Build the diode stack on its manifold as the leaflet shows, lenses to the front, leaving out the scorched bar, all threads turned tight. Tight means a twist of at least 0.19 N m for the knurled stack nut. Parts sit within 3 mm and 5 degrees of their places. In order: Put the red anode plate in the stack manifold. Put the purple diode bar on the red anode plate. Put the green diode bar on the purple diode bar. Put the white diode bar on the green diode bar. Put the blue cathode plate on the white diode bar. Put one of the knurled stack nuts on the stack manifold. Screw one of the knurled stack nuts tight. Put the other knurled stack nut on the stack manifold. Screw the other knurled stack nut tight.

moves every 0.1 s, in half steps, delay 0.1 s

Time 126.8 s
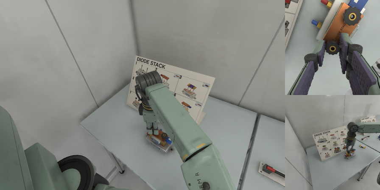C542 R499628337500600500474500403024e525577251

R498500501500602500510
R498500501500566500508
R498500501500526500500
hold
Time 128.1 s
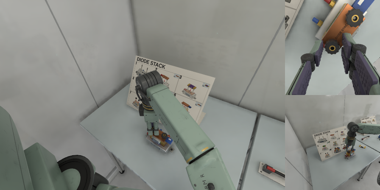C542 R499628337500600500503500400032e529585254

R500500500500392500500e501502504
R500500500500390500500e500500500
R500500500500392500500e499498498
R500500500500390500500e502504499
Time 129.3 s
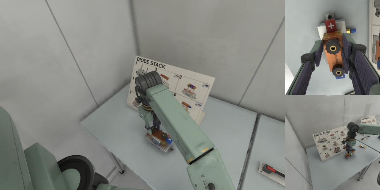C542 R499628337500600500570500571032e530586254

R500500500500390500500e499498498
R500500500500390500500e501502502
R500500500500392500500e500500500
R500500500500390500500e500500500
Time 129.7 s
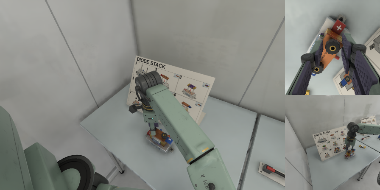C542 R499628337500600500501500600032e530586254

R502500499500390500500e501504502
R500500500500390500500e500500500
R500500500500390500500e496492501
R500500500500392500500e499498498
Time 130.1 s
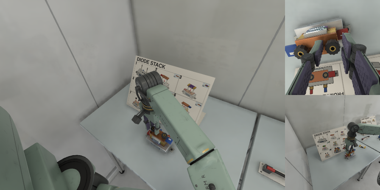C542 R499628337500600500430500571032e530587254

R500500500500398500485
R501500502500432500500
R502500499500468500500
R500500500
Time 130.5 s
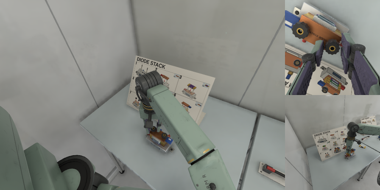C542 R499628337500600500401500512027e531590256

hold
hold
R499500498500500500492
hold
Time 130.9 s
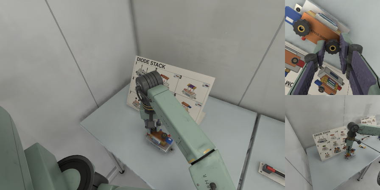C542 R499628337500600500400500508024e532591256

hold
R499500498498544501500e489470490
R499500498498586501500
R499500498500608500500
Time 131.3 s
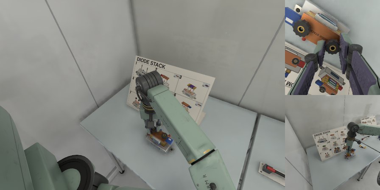C542 R499628337500600500402500518024e531589255

R499500498500610500500
R499500498498614501500e481462491
R499500498498610501500e489478497
R499500498500610500500e496492499
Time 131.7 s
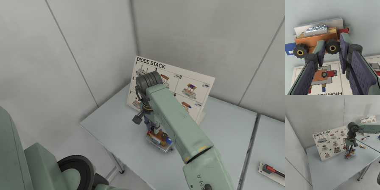C542 R499628337500600500442500581024e526579251

R498500499500608500500e503504503
R498500501500610500500e501500502
R498500501500610500500e498496501
R498500501500610500500e498496501
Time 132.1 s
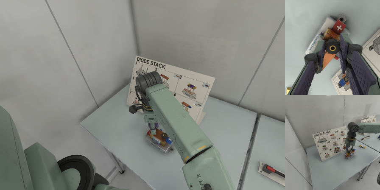C542 R499628337500600500517500599024e526578251

R500500500500610500500e501500502
R500500500500608500500e501502502
R500500500500610500500e502504501
R500500500500612500500e501500502
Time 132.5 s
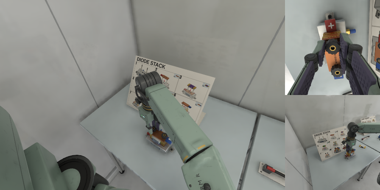C542 R499628337500600500581500559024e526578251

R500500500500610500500e501500502
R500500500500608500500e501502502
R500500500500610500500e498494499
R500500500500610500500e499498498
